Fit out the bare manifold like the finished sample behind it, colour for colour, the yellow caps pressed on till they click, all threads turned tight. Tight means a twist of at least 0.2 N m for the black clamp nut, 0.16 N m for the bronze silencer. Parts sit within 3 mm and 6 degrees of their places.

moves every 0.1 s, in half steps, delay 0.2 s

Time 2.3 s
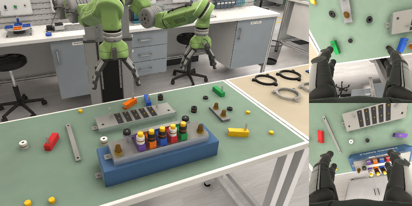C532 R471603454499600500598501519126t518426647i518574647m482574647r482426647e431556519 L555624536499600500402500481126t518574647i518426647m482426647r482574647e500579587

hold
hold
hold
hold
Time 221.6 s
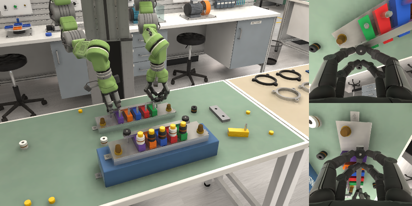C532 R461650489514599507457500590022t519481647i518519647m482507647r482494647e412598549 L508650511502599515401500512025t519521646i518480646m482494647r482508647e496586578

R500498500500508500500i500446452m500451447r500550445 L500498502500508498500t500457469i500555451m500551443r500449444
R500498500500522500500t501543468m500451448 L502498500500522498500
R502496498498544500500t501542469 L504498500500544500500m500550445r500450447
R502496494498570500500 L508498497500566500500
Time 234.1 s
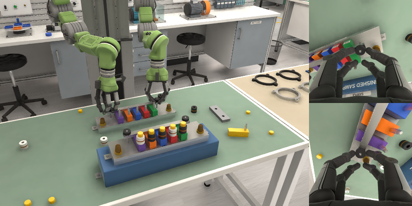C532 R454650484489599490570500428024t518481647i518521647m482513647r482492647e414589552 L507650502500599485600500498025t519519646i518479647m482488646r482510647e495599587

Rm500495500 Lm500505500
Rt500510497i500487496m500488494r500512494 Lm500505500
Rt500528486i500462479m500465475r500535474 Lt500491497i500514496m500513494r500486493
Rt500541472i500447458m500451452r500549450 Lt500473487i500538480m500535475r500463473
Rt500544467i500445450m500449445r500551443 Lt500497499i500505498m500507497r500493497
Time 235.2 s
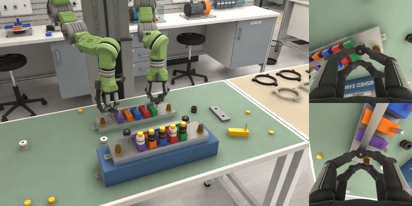C532 R453650484489599490569500428017t519485645i518518645m482505645r482497645e414589552 L507650502500599485600500498018t519516645i518482646m482495646r482504646e495600587

R498496504500530498500 L494496502500530500500t499460471
R498496504500536500500 L494496502500536500500
R498496504500530500500 L494498504500530500500
R498496502500520500500 L496498504500520500500
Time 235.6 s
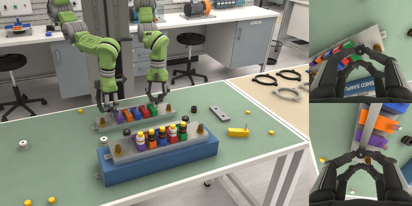C532 R453650484488599491560500420017t518485645i518518645m482505645r482497645e414589551 L507650502498599485599500485017t519515645i518482645m482495645r482504646e495600587

R498496502500512500500 L496498502500512500500
hold
R500496500
Re500512500 Le500514498
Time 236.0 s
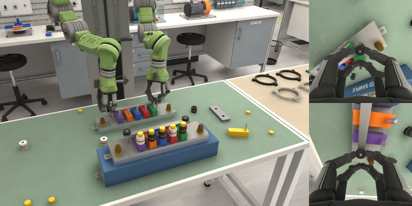C532 R453650485487599493547501412017t516485645i518518645m482505645r482497645e414587551 L506650502495599486595500470017t519515645i518482645m482495645r482504646e495600586

hold
hold
hold
R498496502498512498500t503542470i499445453 L496496504500510500500
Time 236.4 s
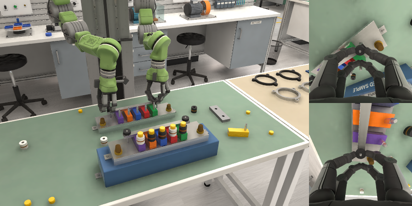C532 R453650485487599493546500411017t516484645i518517645m482505645r482497645e415588550 L506650503496599486595500469017t519515645i518482645m482495645r482504646e495602586

R498496502498522498500 L496496504500520500500
R498496502500524500500 L496498504500522500500
R498496502500520500500 L496498504500518500500
R500496502 L496498502500512500500
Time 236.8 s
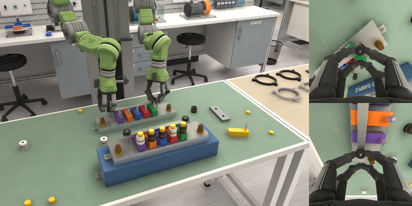C532 R453650485487599494540500409017t517484645i518517645m482505645r482497645e414588551 L506650503494599486593500463017t519515645i518482645m482495645r482504646e495602586

hold
R500496500500506498500 L496496498
Ri499445452
Ri499445452
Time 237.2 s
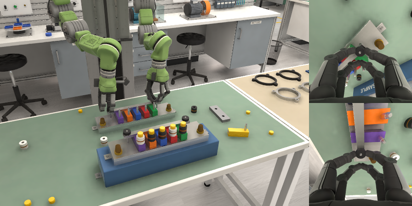C532 R453650485486599495534500406017t517485645i518518645m482505645r482497645e415587550 L506650503493599487589500455016t518515644i518482645m482495645r482504646e495602586

Ri499445452 Lt500468481i500546468m500545462r500455460
Ri499445452 Lt500488495i500519493m500519491r500481490
Ri499445452 Lt500501500i500500501m500500501r500500501
Ri499445452 Lt500501500i500499500m500499500r500501500
Ri499445452 Lt500501499i500499499m500499499r500501499
R500496500500502500500i498445452 Lt500501499i500499499m500499498r500501498
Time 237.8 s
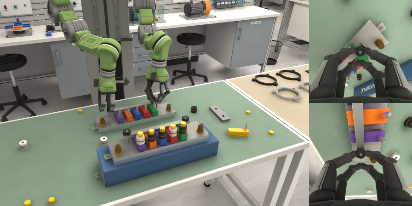C532 R453650485486599495533500405017t518484645i518518645m482505645r482497645e415587550 L506650503493599487589500455020t518517645i518481646m482494647r482506647e495602586

Ri498445453 Lt500505500i500495500m500494499r500506499
Ri498445453 Lt500511501i500490500m500485500r500514500
Ri498445453 Lt500511502i500491501m500484501r500517501
Ri498445452 Lt500505501i500496501
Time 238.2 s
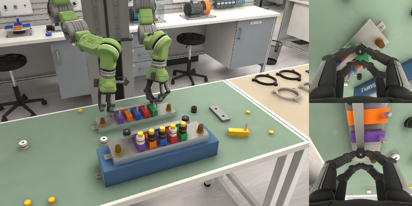C532 R453650485486599495533500406017t518484645i518517645m482505645r482497645e415587550 L505650503493599486589500455027t518521645i518478646m482490645r482509646e495602586

Ri498445452 L500498502500498498500t500499500i500501500
Ri498445453 L500496502500490498500t500496500i500504500
Ri498445453 L500494500500482500500
Ri498445453 L502496500500470500500m500499500
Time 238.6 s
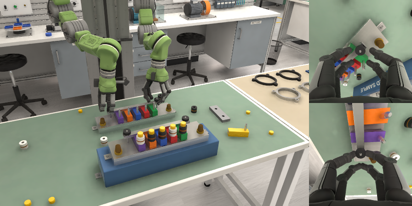C532 R453650485486599495533500406017t518484645i518517645m482505645r482497645e415587550 L506650503494599486590499456040t518528646i518472646m482476647r482524647e495602586

Ri498445452 L504498500500464500500
Ri498445453 L504500500500470500500
Ri498445453 L502504500500480500500
Ri498445453
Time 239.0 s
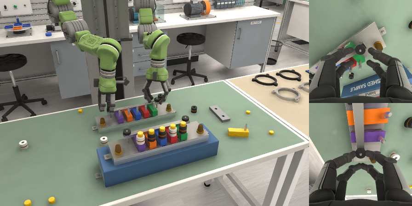C532 R453650485486599495533500406017t518484645i518518645m482505645r482497645e415587550 L506649502497599485597500477035t518525646i518475646m482475647r482525647e495601586

Ri498445453
Ri498445453
Ri498445453
Ri498445453 Lt500498500i500502500m500503500r500496499
Ri498445453 Lt500496500i500505500m500505500r500494499
Ri498445453 Lt500496500r500494500
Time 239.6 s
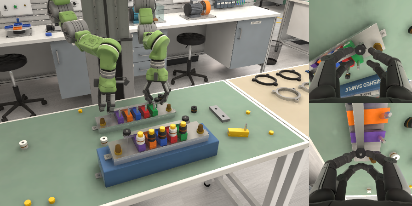C532 R453650485486599495533500406017t518484645i518518645m482505645r482497645e415587550 L507650502498599485599500483035t518525646i518475646m482475647r482525647e495601586

Ri498445453 Lt500496500i500505500m500505500r500495500
Ri498445453 Lt500496500i500505500m500505500r500496500
Ri498445453 Lt500496500i500505500m500505500r500495500
Ri498445453 Lt500496500i500499500m500505500r500495500
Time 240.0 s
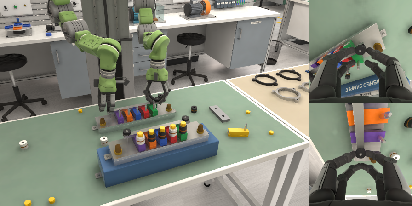C532 R453650485486599495533500406017t518484645i518518645m482505645r482497645e415587550 L507650502498599485599500483025t518520646i518479647m482480647r482518647e495601586

Ri498445453 Lt500501500m500505500r500495500
Ri498445453 Lm500505500r500495500
Ri498445453 Lm500505500r500495500
Ri498445453 Lm500505500r500495500
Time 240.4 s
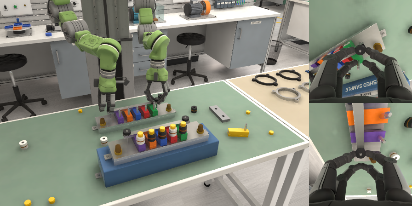C532 R453650485486599495533500406017t518484645i518517645m482505645r482497645e415587550 L507650502498599485599500483024t518519647i518479647m482486647r482513647e495601586

Ri497445453 Lm500505500r500495500
Ri497445453 Lm500505500r500495500
Ri497445453 Li500502500m500501500r500499500
Ri497445453 Lt500481493i500527489m500525486r500476486
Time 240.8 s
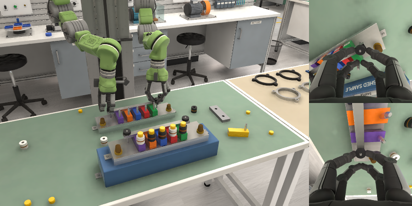C532 R453650485486599495533500406017t518484645i518518645m482505645r482497645e415587550 L507650502498599485599500483025t518520646i518479647m482491647r482508647e495601586

Ri497445453 Lt500498501i500502500m500503500r500497500
Ri497445453 Lt500496499i500508498m500508497r500492497
Ri497445453 Lt500478489i500533483m500532479r500468479
Ri497445453 Lt500463475i500552461m500548454r500452454
Ri497445453 Lt500458468i500556449m500552442r500449442
Ri497445453 Lt500459469i500555450m500551443r500449443
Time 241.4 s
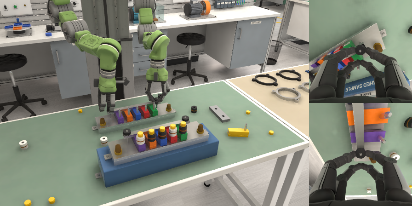C532 R453650485486599495533500406017t518484645i518518645m482505645r482497645e415587550 L507650502498599485599500483021t518518647i518481647m482494647r482505647e495601586

Ri497445453 L498498502500506500500t500459470i500556450m500552444r500449444
Ri497445453 L496498502500512500500
Ri497445453 L494498502500520500500
Ri497445453 L494498502500526500500
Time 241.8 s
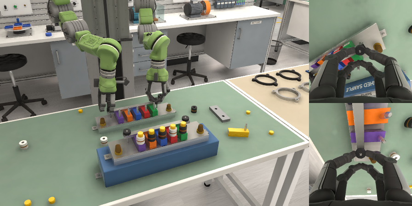C532 R453650485486599495533500406017t518484645i518517645m482505645r482497645e415587550 L507650502497599486598500481017t518515645i518482646m482495645r482504645e495601586

Rt502542469i497445453 L496498502500522500500
Ri497445453 L496498504500514500500
Ri497445453
Rt501542469i497445453
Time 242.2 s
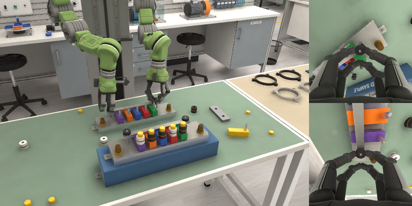C532 R453650485486599495533500406017t518484645i518517645m482505645r482497645e415587550 L506650502495599486595500467017t519515645i518482646m482495645r482504645e495602586

Ri497445453
Ri497445453
Ri497445453 L498498502500504500500
Ri497445453 L496498504500512500500
Ri497445453 L496498504500520498500
Ri497445453 L496498504500522498500
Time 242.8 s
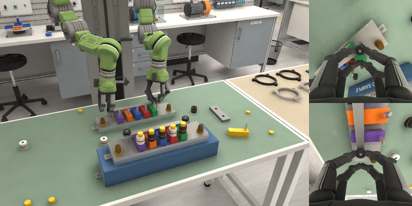C532 R453650485486599495533500406017t519484645i518517645m482505645r482497645e415587550 L506650502494599486593500464017t519515645i518482646m482495645r482504645e495602586

Ri497445453 L496498504500520500500
Ri497445453
Ri497445453
Ri497445453
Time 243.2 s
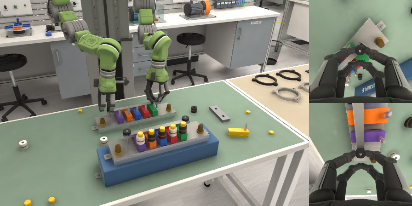C532 R453650485486599495533500406017t519484645i518517645m482505645r482497645e415587550 L505650503493599487588500452017t519515645i518482646m482495645r482504645e495602585

Ri497445453
Ri497445453 L498498504500504500500
Ri497445453 L496498504500512500500
Ri497445453 L496498504500520498500
Ri497445453 L496498504500522498500
Ri497445453 L496498504500520500500
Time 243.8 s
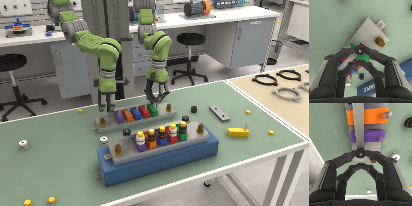C532 R453650485486599495533500406017t519484645i518517645m482505645r482497645e415587550 L505650503492599487586500450017t520515645i518482646m482495645r482504645e495602585

Ri497445453
Ri497445453 L498498504500506500500
Ri497445453
Ri497445453
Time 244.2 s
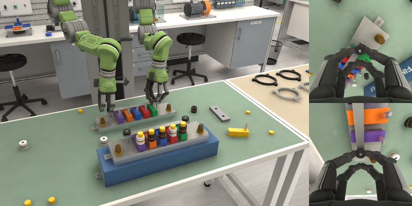C532 R453650485486599495533500406017t519484645i518517645m482505645r482497645e415587550 L505650503491599488579500439017t520515645i518482646m482495645r482504645e495602585

Ri497445453 L498498504502504498500t498460471i501556449
Ri497445453 L498498504502512498500
Ri497445453 L496498506500520500500i501556449
Ri497445453 L496498506500522500500i501556449
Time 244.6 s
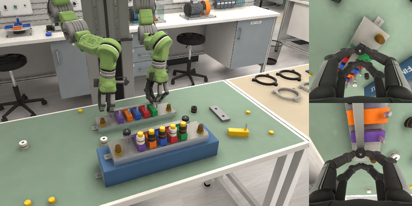C532 R453650485486599495533500406017t519484645i518517645m482505645r482497645e415587550 L505650503491599488578500438017t520515645i518482646m482495645r482504645e495602585

Ri497445453 L498498504500520500500i501556449
Ri497445453 L498498504i501556449
Ri497445453 L498498504500506500500i501556449
Ri497445453 Li501556449
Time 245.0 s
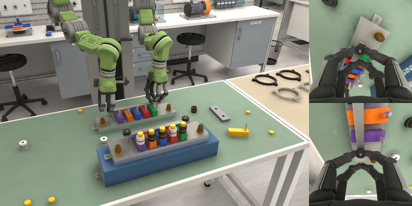C532 R453650485486599495533500406017t519484645i518517645m482505645r482497645e415587550 L504650503489599489570500428017t519515645i518482646m482495645r482504645e496602584

Ri497445453 Li501556449
Rt500534479i498454468m500457463r500543462 Lt499468481i502548466m500545462r500456462
Rt500513495i499481493m500482491r500518491 Lt500488495i501520492m500519490r500482490
Rt500499500i500500501m500500501r500500501 Lt500501500i500500501m500500501r500500501
Rt501499500i500501500m500501500r500499500 Lt500501500i500499500m500499500r500501500
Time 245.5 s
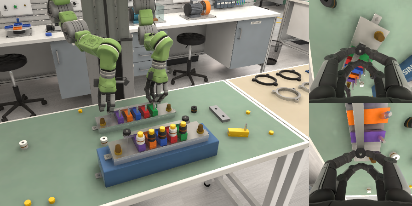C532 R453650485486599495533500406017t518484645i518518645m482506645r482497645e415587550 L504650503489599490569500427018t519515645i518482646m482495645r482504645e496602584

Rt501499499i500502499m500501499r500499499 Lt499501500i500498500m500499500r500501500
Rt501499499i500502499m500501498r500499498 Lt499501500m500499499r500501499
Rt500496500i500505500m500506500r500494500 Lt499505500i500495499m500494499r500506499
Rt500491501i500509501m500515501r500484501 Lt500511501i500491500m500485500r500515500
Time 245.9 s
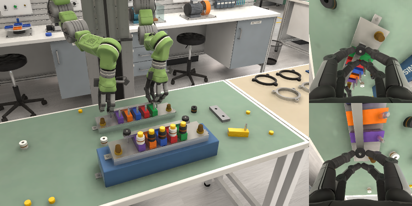C532 R453650485486599495532500405023t518481646i518520646m482508646r482494646e415587550 L504650504489599490568500427023t519518645i518480647m482493647r482506646e496602584

Rt500491500i500507501m500515501r500483501 Lt500510501i500493500m500484501r500517501
Rt500496501i500503501m500511501r500486501 Lt500505501i500497501
R498498502500498500500t500501500i500499500 L500494502500498498500t500499500i500501500
R500496502500486500500t500504500i500498500 L500480500500486498500t500496500i500503500m500497500r500505500
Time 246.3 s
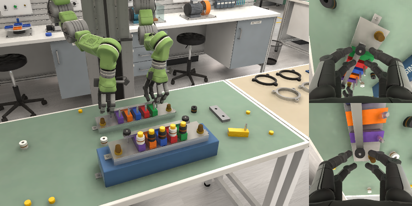C532 R453650485486599495532500405039t519472646i518527646m482521646r482480646e415587550 L504650504489599490568500426040t519528646i518472646m482479647r482520646e496602584

R502494498500468500500t500503500m500501500 L502466498500470500500
R502496496500450500500m500501500 L504476498500444500500
R502498496500440500500 L508492497500420500500
R502502498500450500500 L510498497500406500500
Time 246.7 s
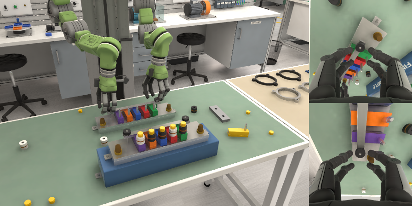C532 R453649485487599493547500412035t519475646i518526646m482524647r482475647e415587550 L505645503491599488579500439035t519525646i518475647m482475647r482525646e496601584

R502504498500468500500 L512498499500400500500
R500504500500484500500 L512498501498400500500r500499500
L510498503498402500500
L508498505500416500500
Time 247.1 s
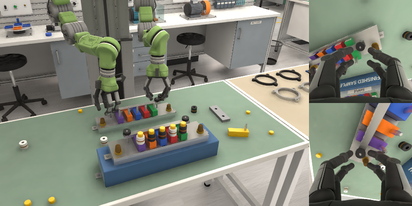C532 R454650484490599490573500431034t519475647i518525646m482525647r482475647e414590552 L508645502501599485600500506034t519525646i518475647m482475647r482526646e495599586

Re498510502 L507502508500432500500e500500496
L504518506500452500500e500508498
L502530504500470500500
L500522502500486500500
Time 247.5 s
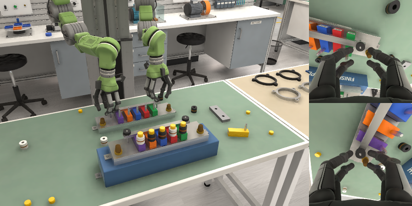C532 R454650484490599489573500432034t519475647i518525646m482525647r482475647e414590552 L510646503509599488580500560034t519525646i518475647m482475647r482525646e495597586

L500508502
hold
hold
hold
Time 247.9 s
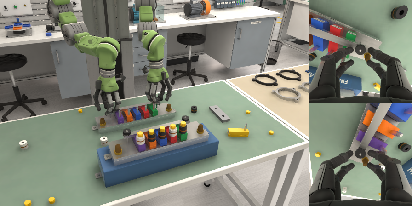C532 R454650484490599489573500432034t519475647i518525646m482525647r482475647e414591552 L510650503510599489574500567034t519525646i518475647m482475647r482525646e495598586

hold
hold
L496500500
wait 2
L498500502m500498500
hold
Rt500505500i500496500m500495500r500505500 Lt500495500i500505500m500504500r500495500
hold
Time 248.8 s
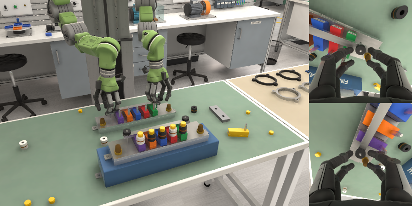C532 R454650484490599489573500432034t519475647i518525646m482525647r482475647e414591552 L510650503510599489574500567034t519525646i518475646m482476646r482525646e495598586

Rt500505500i500496500m500495500r500505500 Lm500504500
Rt500505500i500496500m500495500r500505500 Lt500495500i500505500m500505500r500495500
Rt500505500i500496500m500495500r500505500 Lt500495500m500505500r500496500
Rt499500500i500496500m500495500r500505500 Lt500501500i500504500r500495500
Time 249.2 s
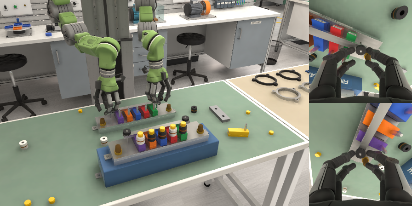C532 R454650484490599489573500432025t519480647i518522646m482520647r482480647e414591552 L510650503510599489574500567025t519520647i518479646m482480646r482520646e495598586

Rt500499500i500501500m500495500r500505500 Lt500501500i500499500m500505500r500495500
Rm500495500r500505500 Lm500505500r500495500
Rm500495500r500505500 Li500499500m500505500r500495500
Rm500495500r500505500 Lm500505500r500495500
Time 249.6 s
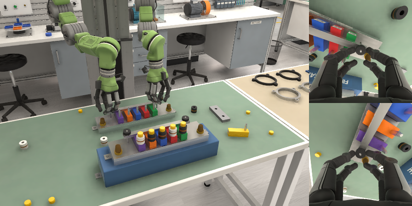C532 R454650484490599489573500432024t518481647i518520647m482515647r482485647e414591552 L510650503510599489574500567024t519520647i518481647m482484646r482515646e495598586

Rm500495500r500505500 Lm500505500r500495500
Rm500495500r500505500 Lm500505500r500495500
Rm500495500r500505500 Lm500505500r500495500
Rt500519492i500474489m500476486r500524486 Lt500498499i500501499m500501499r500499499
